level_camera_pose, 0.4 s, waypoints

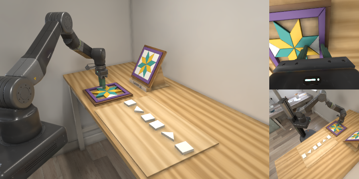R -242 547 1331, 0 100 -1, -49 1 87, 47. Base. Camera 584, -1 40 92, 100 4 0
R440637583500600499451501587047 B500500500

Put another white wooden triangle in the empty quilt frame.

R442630579500600500444500583054
